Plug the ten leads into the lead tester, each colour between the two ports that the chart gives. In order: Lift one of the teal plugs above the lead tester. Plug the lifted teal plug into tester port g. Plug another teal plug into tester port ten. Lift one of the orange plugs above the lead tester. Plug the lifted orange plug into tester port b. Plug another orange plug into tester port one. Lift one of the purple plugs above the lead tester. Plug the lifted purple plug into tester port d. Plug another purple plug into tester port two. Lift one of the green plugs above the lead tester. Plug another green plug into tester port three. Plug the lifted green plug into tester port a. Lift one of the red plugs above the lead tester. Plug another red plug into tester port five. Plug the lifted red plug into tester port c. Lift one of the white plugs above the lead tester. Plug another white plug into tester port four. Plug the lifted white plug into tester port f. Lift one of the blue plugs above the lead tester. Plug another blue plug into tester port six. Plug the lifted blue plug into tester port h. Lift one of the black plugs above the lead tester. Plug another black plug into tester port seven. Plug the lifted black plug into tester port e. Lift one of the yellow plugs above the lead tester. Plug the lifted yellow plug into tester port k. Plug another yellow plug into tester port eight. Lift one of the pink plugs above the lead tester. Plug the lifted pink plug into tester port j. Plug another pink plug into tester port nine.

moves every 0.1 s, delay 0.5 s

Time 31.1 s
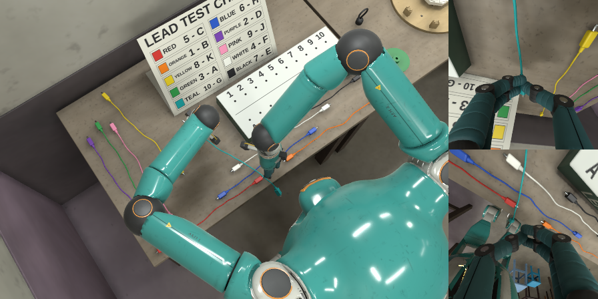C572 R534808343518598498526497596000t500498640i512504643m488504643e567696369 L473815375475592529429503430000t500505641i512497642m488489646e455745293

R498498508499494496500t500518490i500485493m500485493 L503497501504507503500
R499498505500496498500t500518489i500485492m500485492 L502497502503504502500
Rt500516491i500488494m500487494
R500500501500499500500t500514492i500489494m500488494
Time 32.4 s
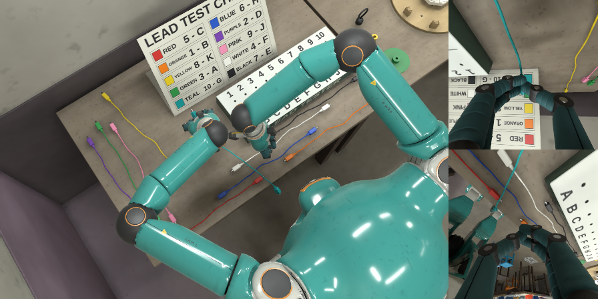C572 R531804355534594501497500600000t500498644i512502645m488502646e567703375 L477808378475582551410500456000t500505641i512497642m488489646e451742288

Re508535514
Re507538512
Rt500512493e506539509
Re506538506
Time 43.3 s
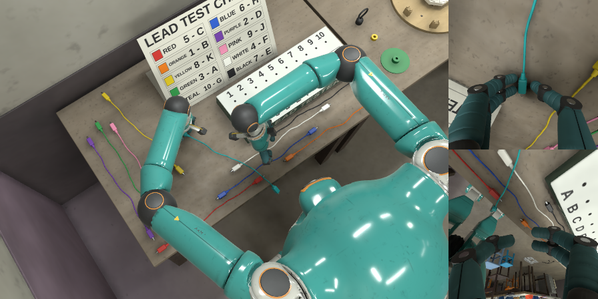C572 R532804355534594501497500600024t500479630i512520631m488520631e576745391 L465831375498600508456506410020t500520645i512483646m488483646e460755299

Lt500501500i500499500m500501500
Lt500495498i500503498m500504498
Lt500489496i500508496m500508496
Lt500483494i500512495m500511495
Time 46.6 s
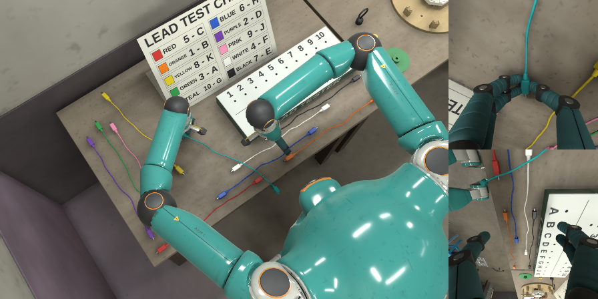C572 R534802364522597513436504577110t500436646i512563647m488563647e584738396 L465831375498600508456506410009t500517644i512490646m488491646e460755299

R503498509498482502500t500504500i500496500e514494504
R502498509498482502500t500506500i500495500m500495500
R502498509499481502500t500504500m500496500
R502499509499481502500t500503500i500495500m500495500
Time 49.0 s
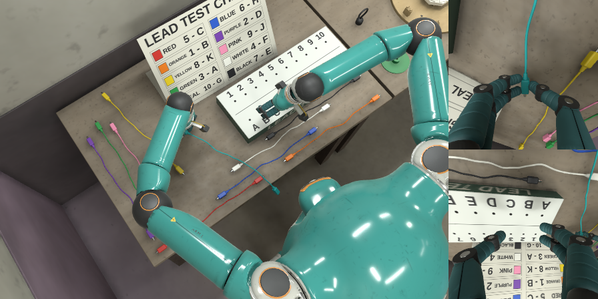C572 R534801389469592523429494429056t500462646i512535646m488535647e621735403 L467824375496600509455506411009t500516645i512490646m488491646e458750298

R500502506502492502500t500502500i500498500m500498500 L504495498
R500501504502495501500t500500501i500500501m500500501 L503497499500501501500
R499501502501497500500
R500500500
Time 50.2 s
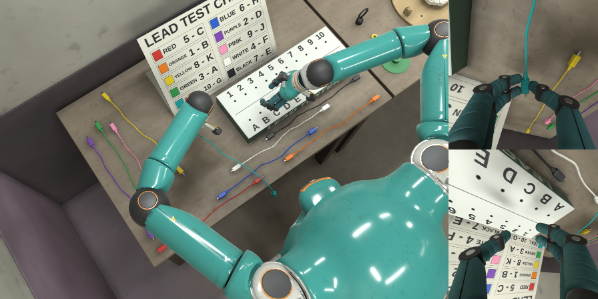C572 R532803397453587516468500405041t500471646i512528647m488528647e631735403 L474815372486599509447500415009t500516645i512490646m488491646e457744298

L517488488503493490500
L519486486503491488500e490495483
L520486486503491488500
L520486487503491488500
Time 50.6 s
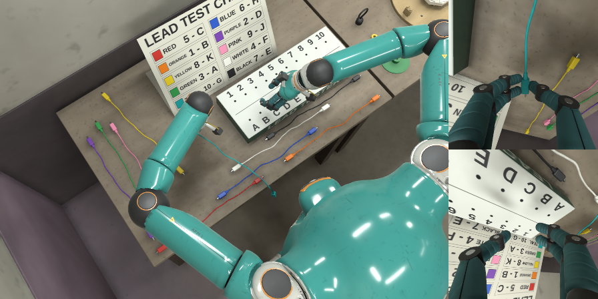C572 R532803397453587516468500405041t500471646i512528647m488528647e631735403 L475814372487599510449502414009t500516645i512490646m488491646e457744297

L520488487503491487500
L520487488503491487500
L519487488503491488500
L518486490503491488500
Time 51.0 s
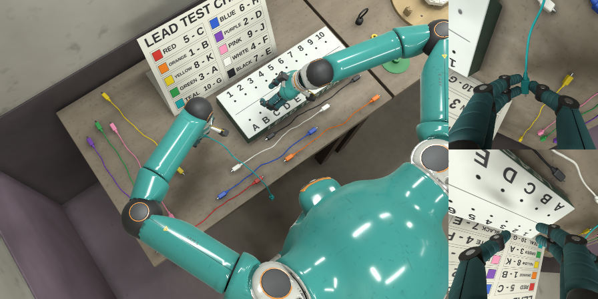C572 R532803397453587516468500405041t500471646i512528647m488528647e631735403 L482809367500599513460512409009t500516645i512490646m488491646e453743291

L516485491504491488500
L515484492504491488500
L514484491503491487500
L514484492503491487500
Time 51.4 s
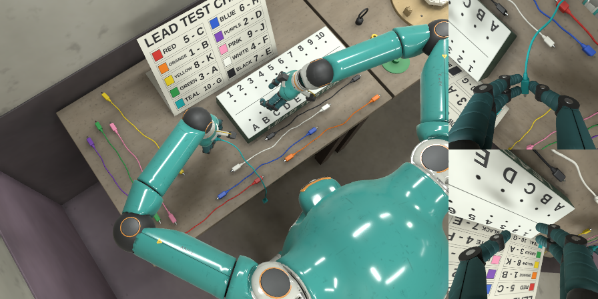C572 R532803397453587516468500405041t500471646i512528647m488528647e631735403 L492803362516597520475523406009t500516645i512490646m488491646e450743283

L513484493503491488500
L513484493504491488500
L512484494504491488500
L512483495503491488500e497497484
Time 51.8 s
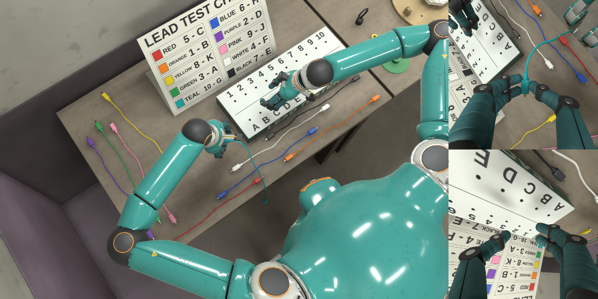C572 R532803397453587516468500405041t500471646i512528647m488528647e631735403 L499797358529591529494532405009t500516645i512490646m488491646e447744275

L511483495503491488500e497496484
L510483496504491487500
L508484498504491487500
L505482500504491488500
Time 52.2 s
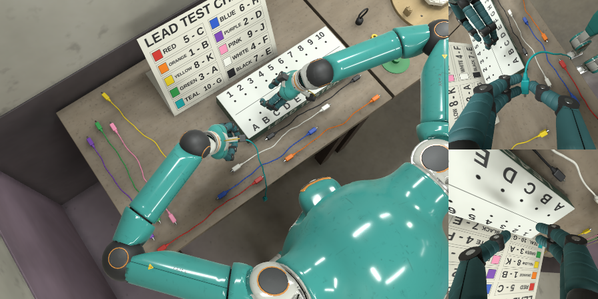C572 R532803397453587516468500405041t500471646i512528647m488528647e631735403 L505790355539584537510536407009t500516645i512490646m488491646e445744268

L503484502503492488500
L501484505503492488500
L500484506503491488500
L499483506504491488500
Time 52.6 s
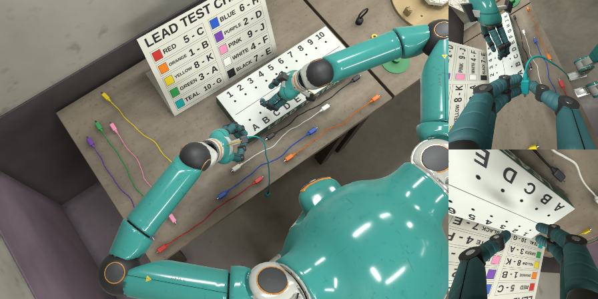C572 R533803397453587516468500405041t500471646i512528647m488528647e631735403 L511782353549573549532537413009t500516645i512490646m488491646e444743261

L497482507504491488500
L496482508504491488500
L495484509504491487500
L494484511504491487500
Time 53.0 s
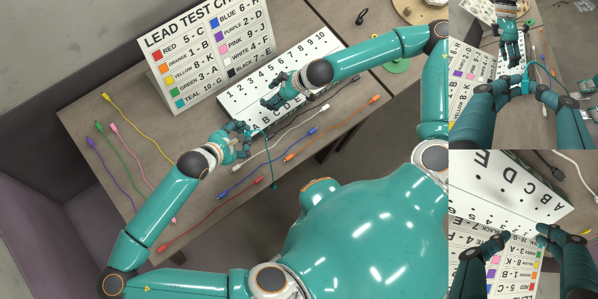C572 R532803397453587516468500405041t500471646i512528647m488528647e631735403 L512775354553562558547535419009t500516645i512490646m488491646e443744255

L492484514504490488500
L490486517503490488500
L488487519503491488500e500504505
L487488521504491488500
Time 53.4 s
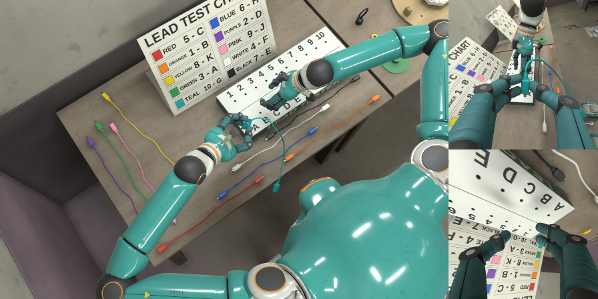C572 R532803397453587516468500405041t500471646i512528647m488528647e631735403 L511766358554547569565528430009t500517645i512491646m488491646e443744252

L487487522504491488500
L486487521504491489500
L488489518503492490500
L491492515502494492500
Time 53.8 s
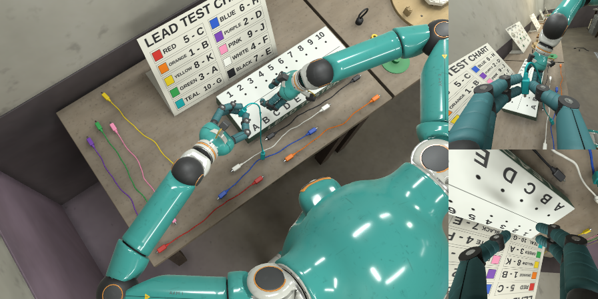C572 R532803397453587516468500405041t500471646i512528647m488528647e631735403 L508760363552535578578520440009t500517645i512491646m488491646e443746251

L493495510502496495500
L496497506501497497500
Lt500485494
hold
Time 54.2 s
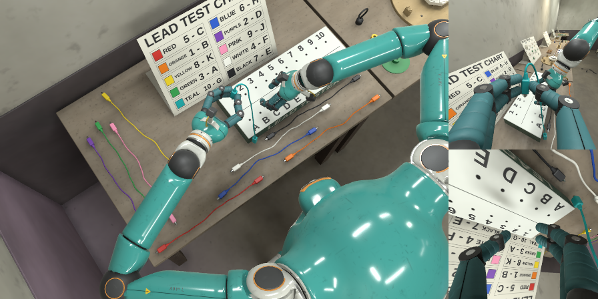C572 R532803397453587516468500405041t500471646i512528647m488528647e631735403 L502753373545520587588507453009t500517645i512491646m488491646e444751255

hold
L500500500
hold
R501500499
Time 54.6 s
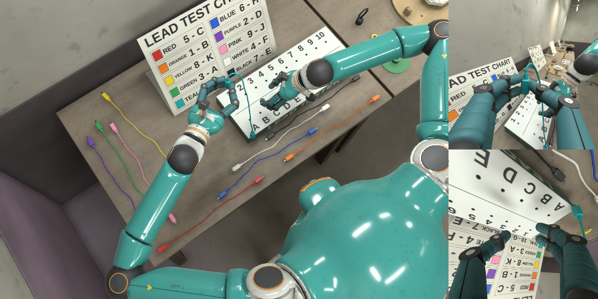C572 R532803397453587516468500405041t500471646i512528647m488528647e631735403 L499750378540514590591500459009t500517645i512491646m488491646e445757258

R502500497
R506500493499500499500
R510500487497500498500
R515500482496500497500
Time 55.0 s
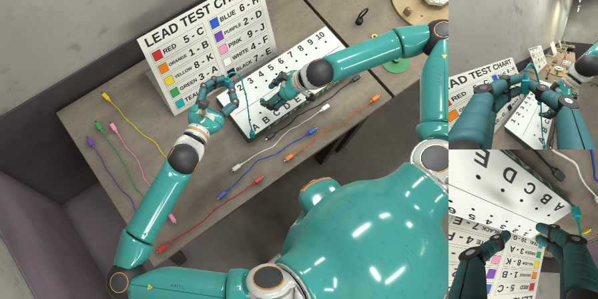C572 R532803397453587516468500405041t500471646i512528647m488528647e631735403 L499750378540514591592499460009t500516645i512490646m488491646e445757258

R518501479496500496500
R517502477495500496500e505494498
R510504477495500495500
R500507477495500495500
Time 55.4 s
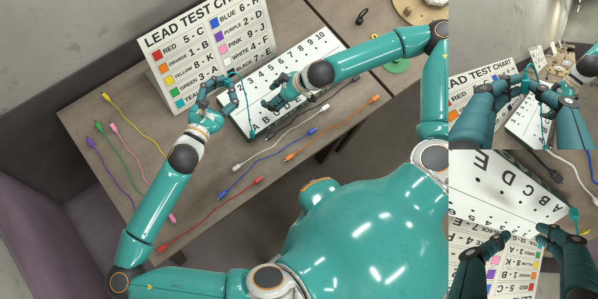C572 R534803395453587516468500405041t500471646i512528647m488528647e632735403 L498750378540514591592500460009t500516645i512490646m488491646e445757258

R491512477495500495500
R485513478495500496500
R482513477495499496500
R481513478495500496500t500501500i500499500m500499500
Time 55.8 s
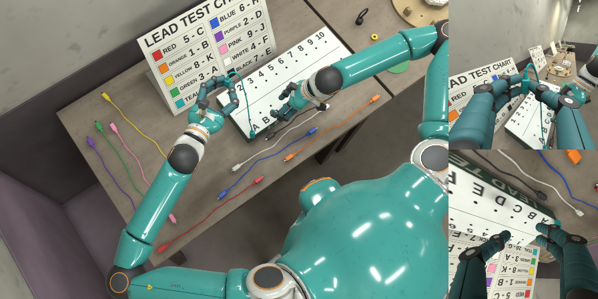C572 R541803387458590510468496405041t500471646i512528647m488528647e635733402 L499750378540514591592500460009t500516645i512490646m488491646e445757258

R478512482495500496500
R478510489497500497500t500503499i500498499m500498499
R479507497t500501500i500498500
R483505502499500500500t500501500
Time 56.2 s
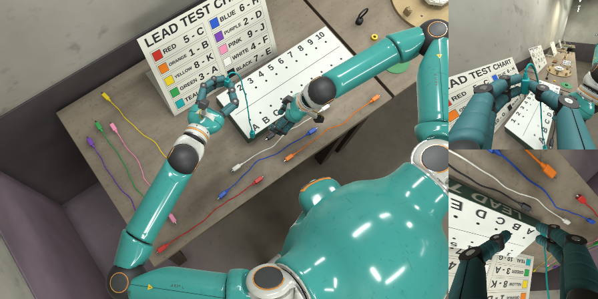C572 R538808377464593503468491406041t500471646i512528647m488528647e626736403 L498750378540514591592499460009t500516645i512490646m488491646e445757258

R489503503m500499500 L500500500
R494501501
hold
R499500500
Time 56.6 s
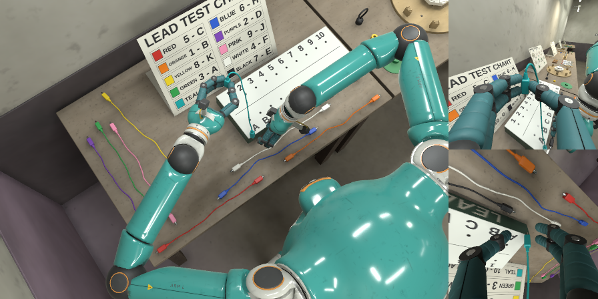C572 R530813369470595497467487406039t500472646i512527647m488527647e612741403 L498750378540514591592500460009t500516645i512490646m488491646e445757258

hold
hold
R498501501t500502499i500498499
R496502502t500505499i500496499m500497500
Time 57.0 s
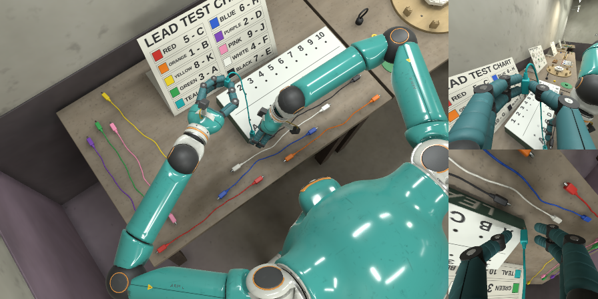C572 R524814369470595496467486407036t500473646i512526647m488526646e608743403 L498750378540514591592500460009t500516645i512490646m488491646e445757258

R493503503t500505500i500495500m500496500
R492503503m500496500
R493503502t500503500i500496500m500496500
R495502502501500500500i500498500m500498500
Rt500508498i500494499m500495499
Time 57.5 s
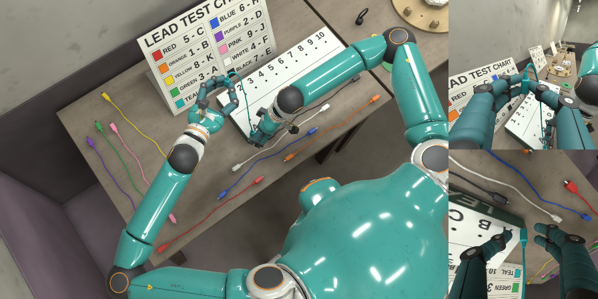C572 R524814369470595497467486407036t500473646i512526647m488526646e607743403 L498750378540514591592500460009t500516645i512490646m488491646e445757258

Rt500502500i500499500m500499500
Rt500506498i500495499m500495499
Rt500502501i500496501m500497501
Rm500497501
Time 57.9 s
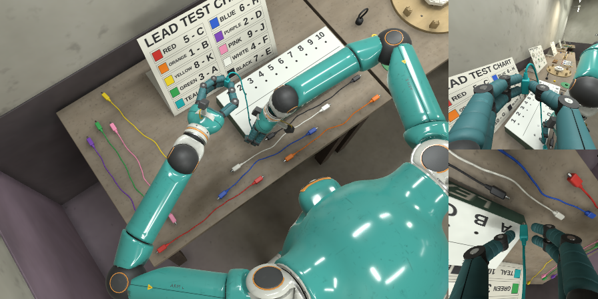C572 R520816371470595497467486407025t500478645i512520646m488521646e605744402 L498750378540514591592500460009t500516645i512490646m488491646e445757258

Rt500502502i500496501m500497501
Rt500503501i500494500m500495500
Rt500505500i500494499m500495500
Rt500500499i500499499m500495500
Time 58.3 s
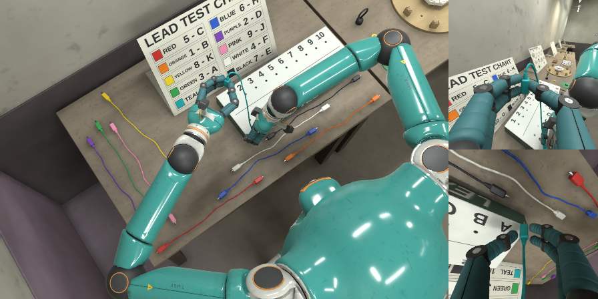C572 R520816371470595497467487406016t500484644i512517646m488517646e604744402 L498750378540514591592500460009t500516645i512490646m488491646e445757258

Rt500505498i500496498m500498499
R500500500t500511495i500491496m500494497
Rt500517493i500487495m500490495
Rt500516492i500485494m500490495
